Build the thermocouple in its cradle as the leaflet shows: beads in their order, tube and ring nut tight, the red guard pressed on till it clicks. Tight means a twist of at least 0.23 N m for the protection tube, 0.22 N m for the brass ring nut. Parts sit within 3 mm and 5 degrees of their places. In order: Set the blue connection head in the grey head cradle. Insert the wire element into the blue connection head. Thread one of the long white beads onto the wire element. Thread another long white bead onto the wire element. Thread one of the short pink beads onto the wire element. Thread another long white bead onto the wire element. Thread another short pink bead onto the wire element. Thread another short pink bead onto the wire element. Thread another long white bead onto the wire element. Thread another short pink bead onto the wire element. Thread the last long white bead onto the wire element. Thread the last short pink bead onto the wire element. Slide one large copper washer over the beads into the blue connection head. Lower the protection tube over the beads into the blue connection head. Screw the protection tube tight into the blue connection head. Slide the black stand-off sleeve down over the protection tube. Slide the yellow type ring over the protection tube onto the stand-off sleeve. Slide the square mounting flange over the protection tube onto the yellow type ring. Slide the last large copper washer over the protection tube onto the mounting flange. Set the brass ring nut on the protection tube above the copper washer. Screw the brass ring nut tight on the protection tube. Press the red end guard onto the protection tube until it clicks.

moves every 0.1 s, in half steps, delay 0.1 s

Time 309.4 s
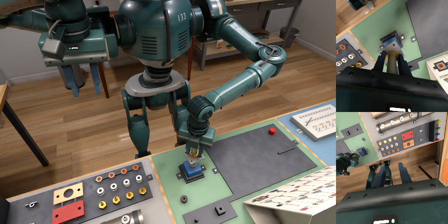C543 R460574343496600499404496472036e399539377 L528658361500600500590500456033e589588402

L500500498498540500500
hold
hold
hold
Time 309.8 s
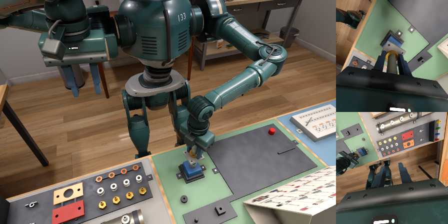C543 R460574343496600500404496472036e399539377 L528658361500600500570500429033e589587402

L500500498498474500510
L500500498500444500509
L500500500500418500500
L500500500500400500500
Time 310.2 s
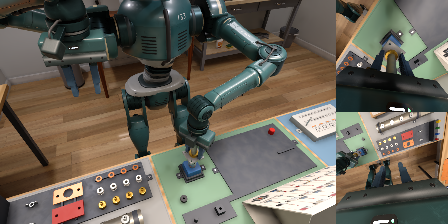C543 R460574343496600500404496472036e399539377 L528658361500600500583500444042e589587402

L500500500500392500500
L500500500500392500500
L500500502500392500500
L500500502502392500500
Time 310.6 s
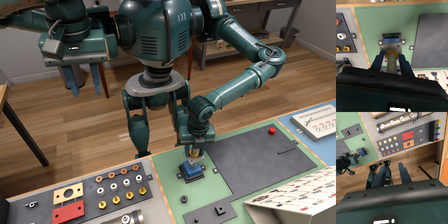C543 R460574343496600500404496472036e399539377 L528658361501600500598499518042e589589402

L500500500502390500500
L500500500500390500500
L500500500500392500500
L500500500500392500500
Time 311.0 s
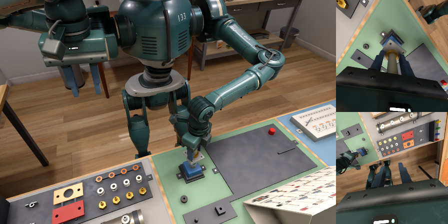C543 R460574343496600500404496472036e399539377 L528658361500600501554499584042e589592403

L500500500500390500500
L500500500500390500500
L500500500500392500500
L500500500500392500500
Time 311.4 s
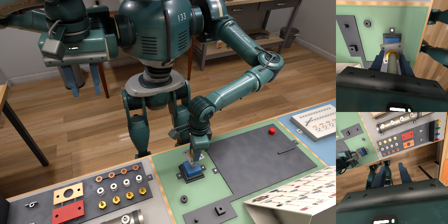C543 R460574343496600500404496472036e399539377 L528658361500600501477499597042e589594404

L498500500500390500500
L498500500500390500500
L500500500500392500500
L500500500500392500500
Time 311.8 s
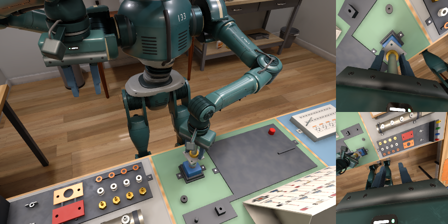C543 R460574343496600500404496472036e399539377 L527658361499600500413499550042e589597405

L500500500500392500500
L500500500500392500500
L500500500500390500500
L500500500500390500500
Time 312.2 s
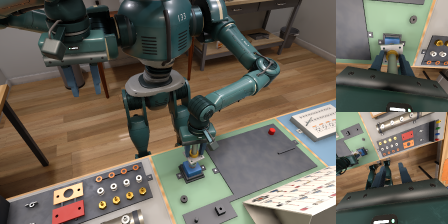C543 R460574343496600500404496472036e399539377 L527657361499600500404499471042e589601406

L500500500500392500500e491528507
L500500500500392500500
L500502500500392500500
L500500500500394500500
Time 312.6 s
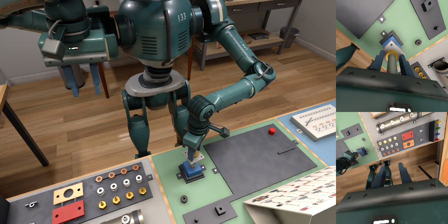C543 R460574343496600500404496472036e399539377 L527657361500600499455499411042e587606407

L502500500500410500500
L500500500500430500500
L500500502500460500500
L500500500500486500500
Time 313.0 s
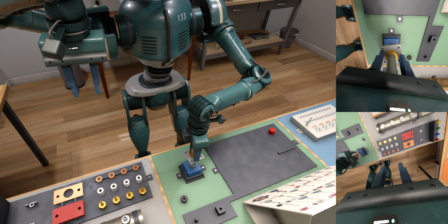C543 R460574343496600500404496472036e399539377 L528657361501600499520499402042e586610408

hold
L500500500500500500483
hold
hold
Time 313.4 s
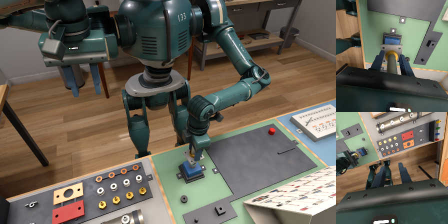C543 R460574343496600500404496472036e399539377 L528657361501600499527499404038e586611409

hold
L500500500500506500500
L500500500500528500500
L500500498500554500490
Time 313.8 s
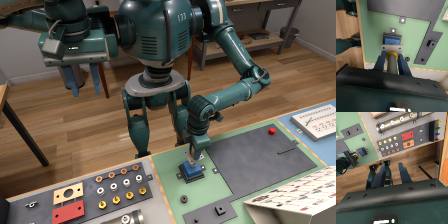C543 R460574343496600500404496472036e399539377 L528657361501600499525499403032e586611409

L500500500500580500500
L500500500500596500500
L500500500500604500500
L500500500500606500500
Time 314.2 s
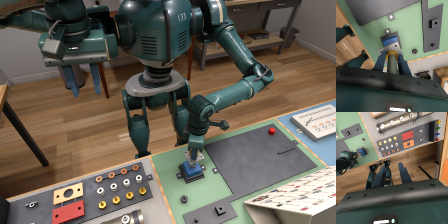C543 R460574343496600500404496472036e399539377 L527657361500600499471499404032e587607408

L500500500500606500500
L500500500500606500500
L500500500500606500500
L500500500498606500500
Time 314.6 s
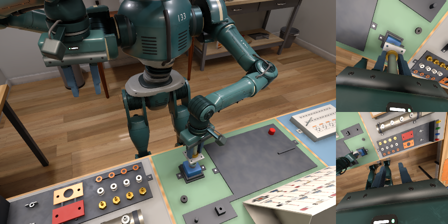C543 R460574343496600500404496472036e399539377 L527658361499600500412499453032e589603406

L500500500498606500500
L500500500500606500500
L502500500500606498500
L502500500498606500500
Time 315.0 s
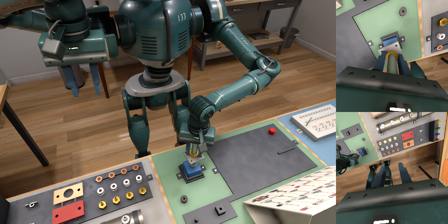C543 R460574343496600500404496472036e399539377 L527658361499600500405499530032e589599405

L502500500498608500500
L502500500498606498500
L500500500500600498500
L500500500500594498500
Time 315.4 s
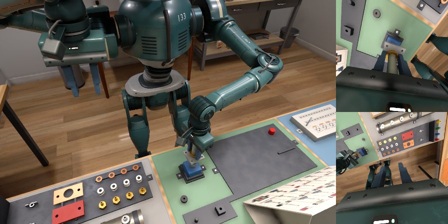C543 R460574343496600500404496472036e399539377 L527658361499600500454499589032e590596404

L502500500498580500500
L502500500500568500500
L502500498500564500500
L500500498498562500500
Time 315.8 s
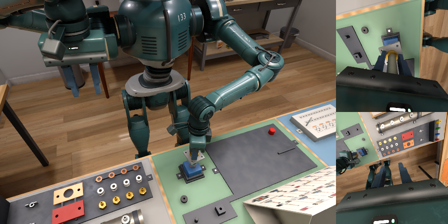C543 R460574343496600500404496472036e399539377 L527658361499600501514499599032e589593404

L500500498498562500500
L500500498498564500500
L500498498498564500500
L500498498498564500500
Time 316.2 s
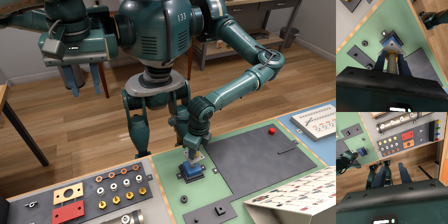C543 R460574343496600499404496472036e399539377 L527658361500600501557499582032e589592403

L502498498500564500500
L500498498500564500500
L500498500500566500500
L500498500498566500500
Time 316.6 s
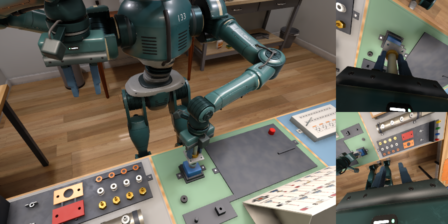C543 R460574343496600500404496472036e399539377 L528658361500600501587499549033e589590403

L500500500500566500500
L500500500500564500500
L500500502500554500500
L502500502500544498500
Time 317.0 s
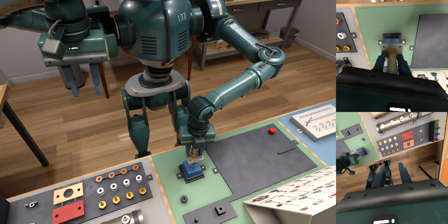C543 R460574343496600500404496472036e399539377 L527658361500600500600500504033e589589402

L502500500500532498500
L502500500500522500500
hold
hold
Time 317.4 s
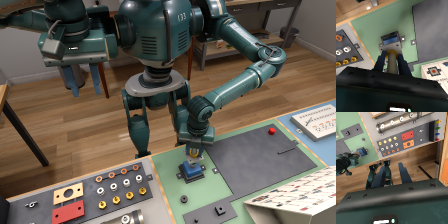C543 R460574343496600500404496472036e399539377 L527658361501600500598500479032e589588402

hold
L502500500500502500511
hold
hold
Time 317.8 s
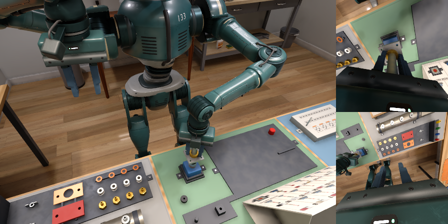C543 R460574343496600500404496472036e399539377 L528658361500600500598500478037e589588402

hold
L498498500
hold
L498488500
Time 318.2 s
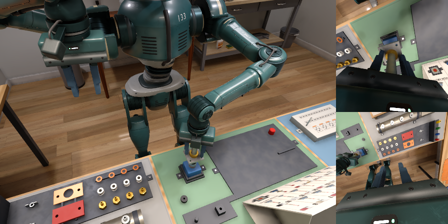C543 R460574343496600500404496472036e399539377 L528657361500600500597500477043e589588402

L500470500
L500444500
L500418500
L500406500
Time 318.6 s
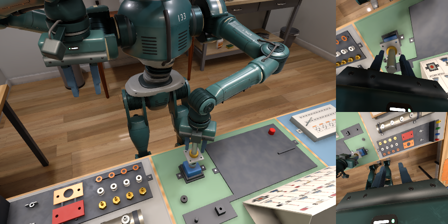C543 R460574343496600500404496472036e399539377 L528649361500600500597500478043e590585402

L502404502
L515428510500490500500
L538466520500476500500
L555494528502466500500
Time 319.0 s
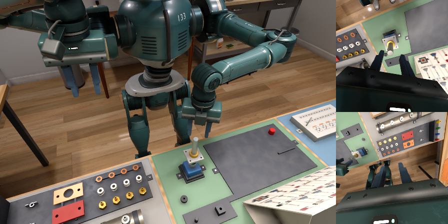C543 R460574343496600500404496472036e399539377 L530631362501600500599499483043e592575403

L561502531502462500500
L561502533500462500500
L559500533500462500500
L559500531502462500500
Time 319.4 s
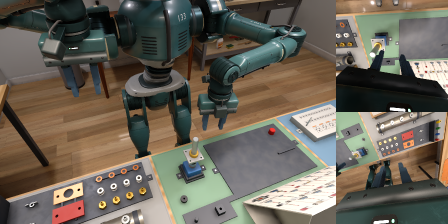C543 R460574343496600500404496472036e399539377 L543631369500600500599500511043e603575411

L561500531502462500500
L561502531500462500500
L559500531500464500500
L559500531502464500500e532492552
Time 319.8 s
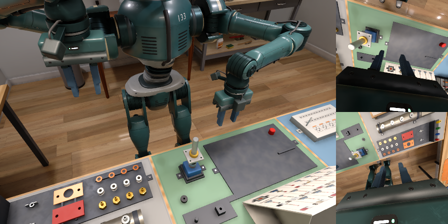C543 R460574343496600500404496472036e399539377 L556631375500600500592500539043e613575423

L559500533502462498500
L559500531500462498500
L561500531500462500500
L559500531500464500500
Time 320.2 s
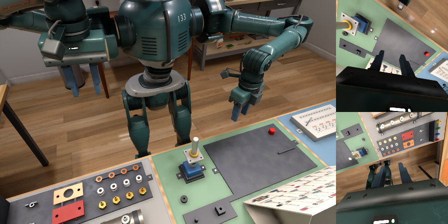C543 R460574343496600500404496472036e399540377 L569631382500600501578499563043e621575435

L559500531500464500500
L559500531500462500500
L561500531500462500500
L561500531500462500500
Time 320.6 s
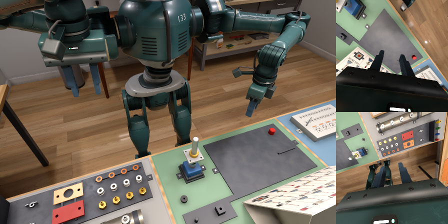C543 R460574343496600500404496472036e399540377 L582631389500600500557500582043e626575448

L561500531502462500500
L559500531502464500500
L559500531500464500500
L559500531500462500500
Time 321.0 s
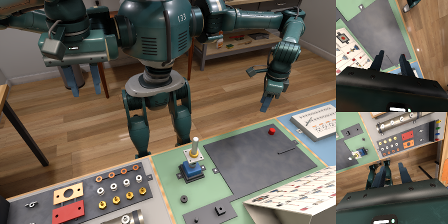C543 R460574343496600500404496472036e399540377 L595631395499600501532499595043e628576462

L561500531500462500500
L561500533500464500500
L559502533500464498500
L559500531500462498500
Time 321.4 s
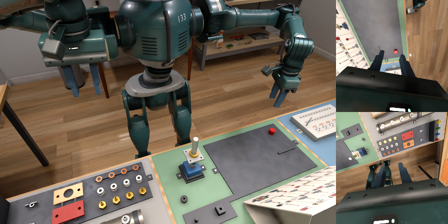C543 R460574343496600500404496472036e399540377 L609631402499600500504500600043e628576474

L559500529500462500500
L557502529502462500500
L549506526502462500500
L540528521500470500500
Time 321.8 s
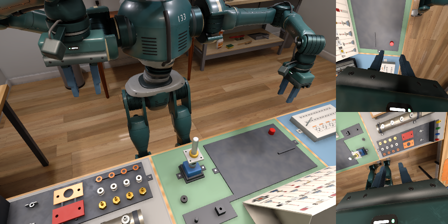C543 R460574343496600500404496472036e399540377 L621632408499600501476499597043e627577483

L528566515
L517596508500496500500
L508608503
L502610498e506508479
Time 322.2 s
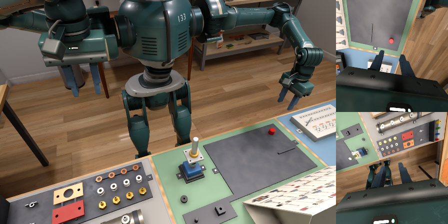C543 R460574343496600499404496472036e399540377 L626647411499600501465499594043e627578486

L500610500e505510470
L500600500
L500584500
L500560500
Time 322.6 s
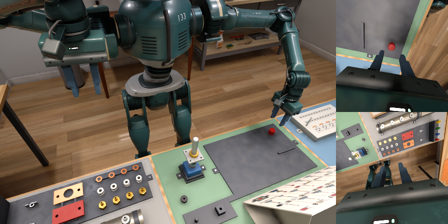C543 R460574343496600499404496472036e399539377 L626670411499600501466499594043e628581479

L502534500
L500516500
L500506500
L500502500
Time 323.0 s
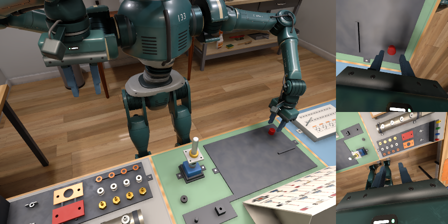C543 R460574343496600500404496472036e399539377 L626677411499600501466499594043e628583476

L500500500500500498500
hold
hold
hold
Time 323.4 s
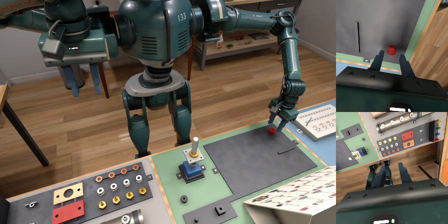C543 R460574343496600500404496472036e399539377 L626677411500600501466499594043e628583476

L498514498500500500492
L496530496
L496536498
L500534498
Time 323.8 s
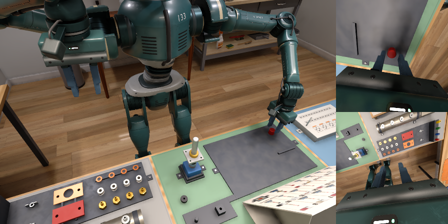C543 R460574343496600500404496472036e399539377 L626681411500600501466499594035e628584474

L500524500
L500514500
hold
L500504500
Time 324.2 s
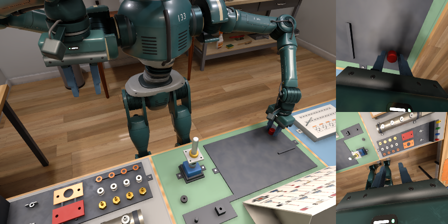C543 R460574343496600500404496472036e399539377 L626686411500600501466499594035e628586472

L500502500500500500465
hold
hold
hold
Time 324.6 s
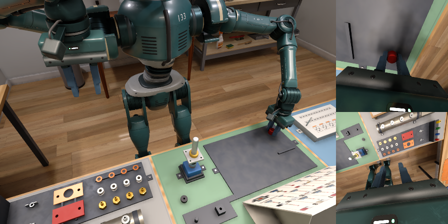C543 R460574343496600500404496472036e399539377 L626686411500600501466499594025e628587472

hold
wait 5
L500480500
L494458497
L472438485
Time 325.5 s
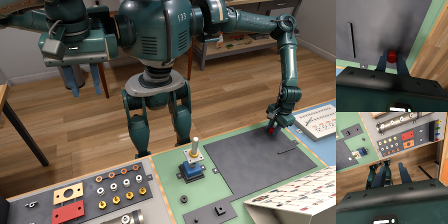C543 R460574343496600500404496472036e399539377 L626683410500600501466499594025e628586472

L447432472
L430438460
L417448454e502492460
L411452452500500502500
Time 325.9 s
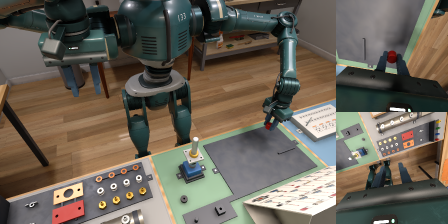C543 R460574343496600500404496472036e399539377 L614670404500600500466500594025e628583472

L411454452
L411454452
L411454450
L411454452e487490420
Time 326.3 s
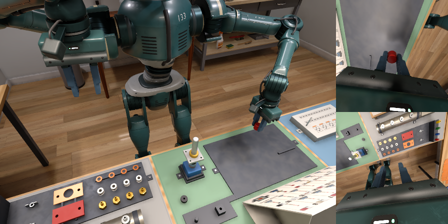C543 R460574343496600499404496472036e399539377 L594659394500600500466500594025e628583460

L411454452e483490420
L413454452e477494419
L413454452e469488414
L413452450
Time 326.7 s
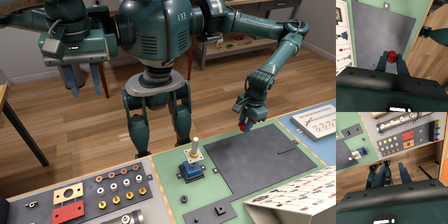C543 R460574343496600499404496472036e399539377 L575649383500600500466500594025e624581443

L411452452
L411454452
L411456452
L409464454
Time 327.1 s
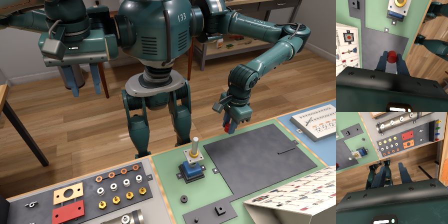C543 R460574343496600500404496472036e399539377 L556639373500600500465500594025e615578424

L406472455
L418484463
L433496472500500502500
L458502483
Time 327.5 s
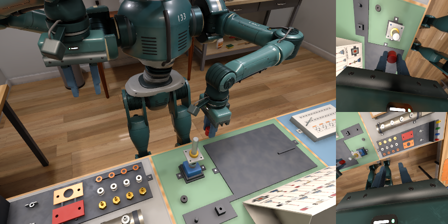C543 R460574343496600499404496472036e399539377 L537634364500600500466500594025e601576409

L479502492
L491500495500500500500
hold
hold
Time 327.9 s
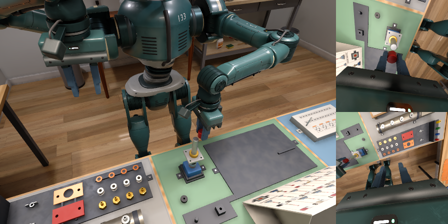C543 R460574343496600499404496472036e399539377 L532634363499600501465499594025e595576405

L500500500
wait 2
L487504494
L475506491
L477508491
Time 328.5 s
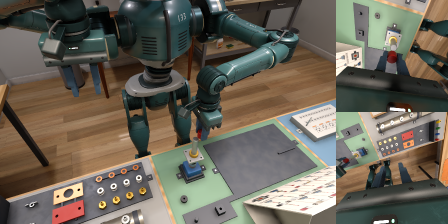C543 R460574343496600500404496472036e399539377 L531635362499600501465499594025e594576404

L489510495
L496514498
L500516500
L502522500
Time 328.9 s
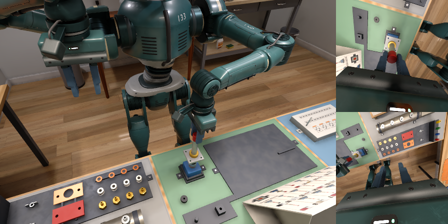C543 R460574343496600500404496472036e399539377 L528637361499600501466499594025e591578402

L502524500
L502522500
L500518500
L502522500
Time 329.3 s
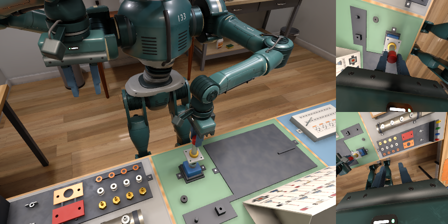C543 R460574343496600499404496472036e399539377 L528641361499600500466499594025e591580402

L502528500
L502530500
hold
hold
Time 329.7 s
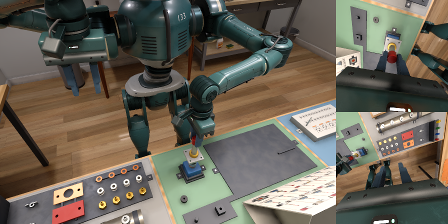C543 R460574344496600499404496472036e399539377 L527641361499600500466500594025e591580402

L502518500
L502510500
L500504500
L500500500
L500498500
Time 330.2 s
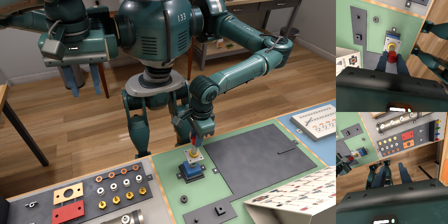C543 R460574343496600500404496472036e399539377 L528641361500600500466500594025e591580402

L500496500
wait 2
L498498500500500500515
L498502500
L500502500
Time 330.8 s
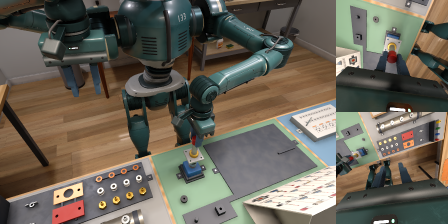C543 R460574343496600500404496472036e399539377 L528641361500600500466500594029e591580402

L502500500
L500484500
L502466502
L511444511
